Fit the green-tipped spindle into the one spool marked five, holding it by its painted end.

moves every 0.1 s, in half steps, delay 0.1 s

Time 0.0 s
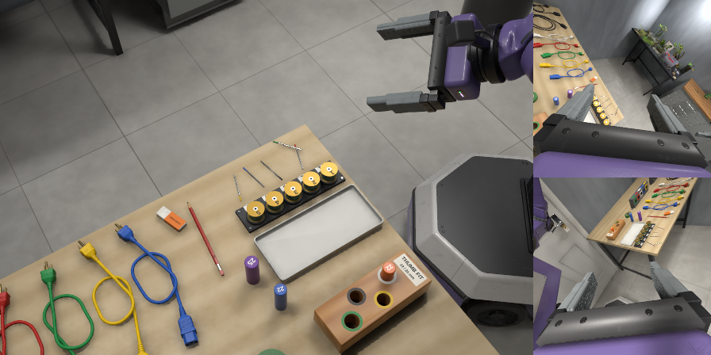C556 R559686514484550415408523531094e631657617 L531655400417547532517468593094e634683354

hold
R500504500 L500504500
R500516500e500516500 L500516500e500516500
R500532500e500534500 L500532500e500532500
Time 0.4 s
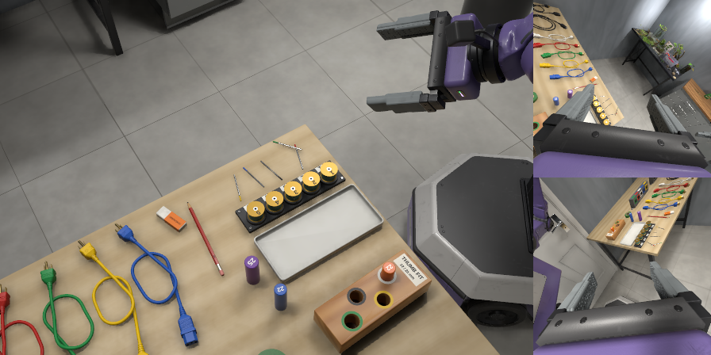C556 R559686514484550415408523531094e631657617 L531655400417547532517468593094e634683354

R500550500e500550500 L500550500e500550500
R500564500e500558500 L500564500e504560501
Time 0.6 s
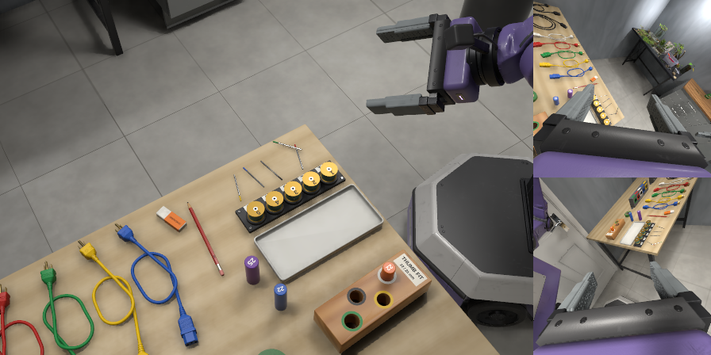C556 R559688514484550415408523531094e631659617 L531657400417547532517468593094e634685354

R500566500e500560500 L500566500e504564501
R500564500e500560500 L500564500e503562501
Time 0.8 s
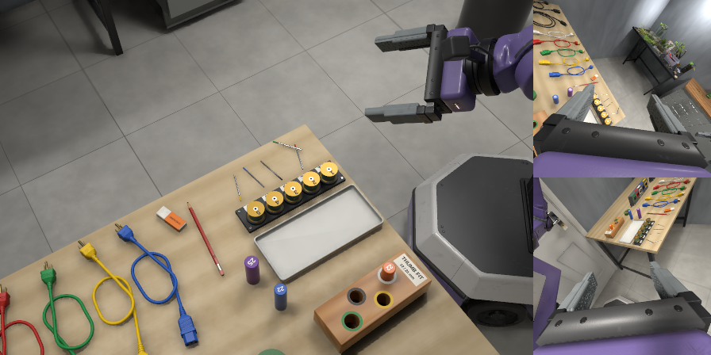C556 R559693514484550415408523531094e631664617 L531662400417547532517468593094e635690354

R500560500e500558500 L500558500e500560500
R500558500e500558500 L500558500e500558500
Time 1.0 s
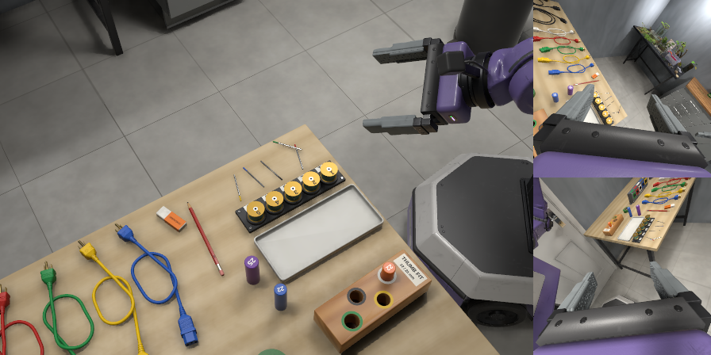C556 R559698514484550415408523531094e631669617 L531666400417547532517468593094e635695354

R500558500e500558500 L500558500e500558500
R500556500e500558500 L500558500e500558500
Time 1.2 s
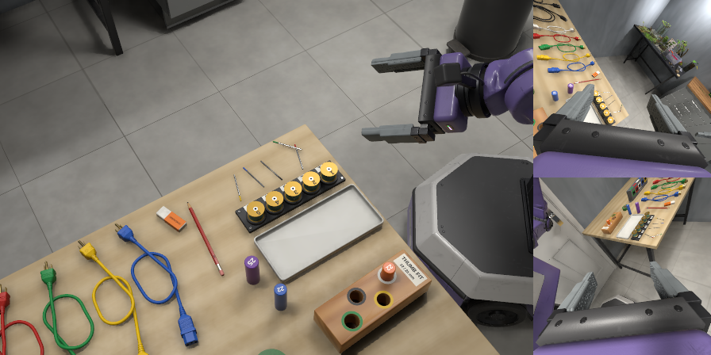C556 R559704514484550415408523531094e631673617 L531672400417547532517468593094e635700354

R500552500e500556500 L500552500e498554501
R500540500e502550499 L500540500e494546500
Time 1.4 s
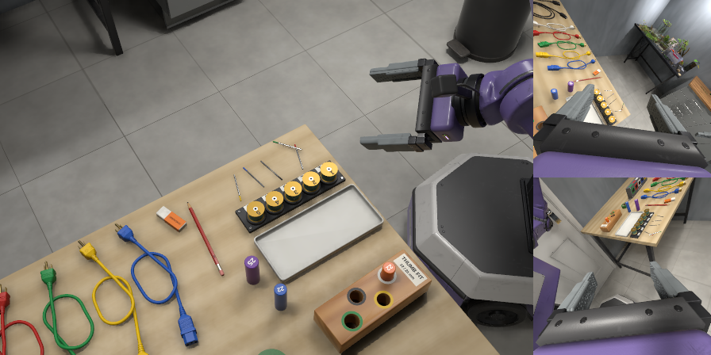C556 R559709514484550415408523531094e631678617 L531677400417547532517468593094e635705354

hold
hold
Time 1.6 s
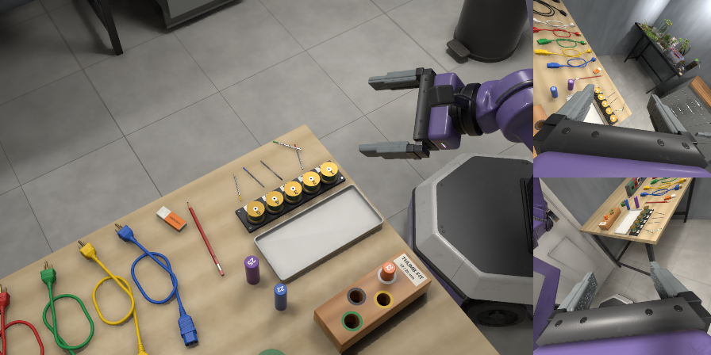C556 R559713514484550415408523531094e631683617 L531681400417547532517468593094e635709354

hold
hold
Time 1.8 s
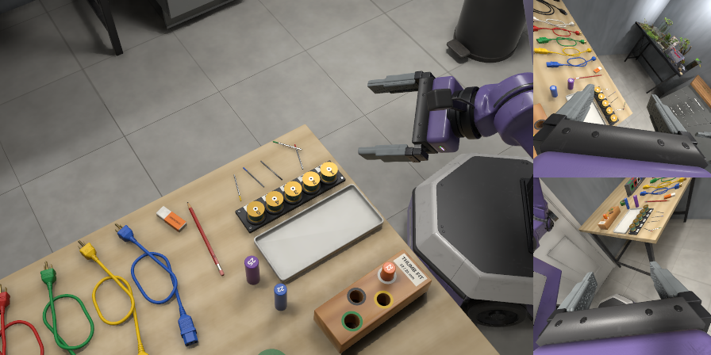C556 R559714514484550415408523531094e631685617 L531682400417547532517468593094e634710354

hold
R500502500 L500502500
hold
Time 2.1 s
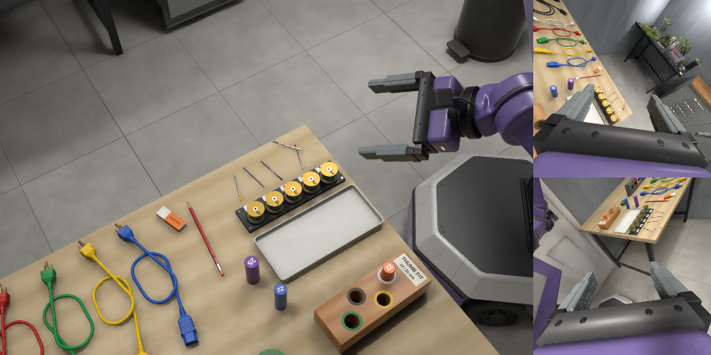C556 R559714514484550415408523531094e631684617 L531682400417547532517468593094e634710354

L499506504499500498500
L498512507497502497500
L493524517495504491500
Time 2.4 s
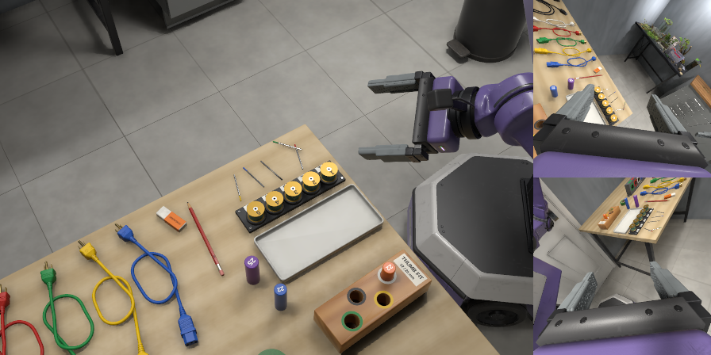C556 R559714514484550415408523531094e631684617 L531682400418547532517468593094e634710354

L485538526491506484500
L477554541486508475494
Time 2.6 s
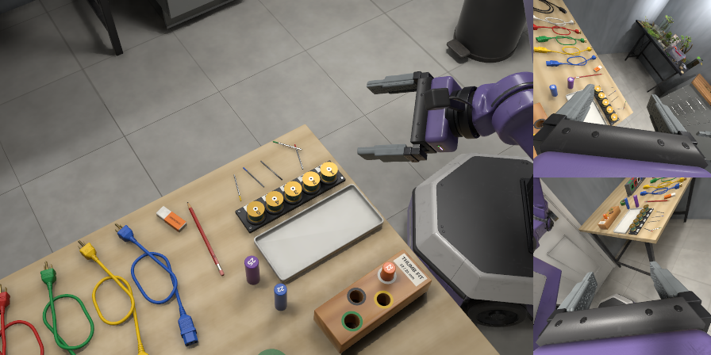C556 R559714514484550415408523531094e631684617 L531684401419549532518469593094e634710354

L468570552482510468500
L463580562481512464494
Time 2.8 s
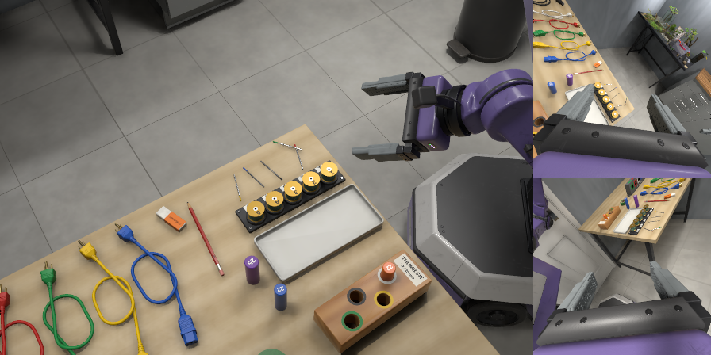C556 R559714514484550415408523531094e631684617 L529688403422554532518470594088e632707354

L458584567479512460500
L459586569477512461491
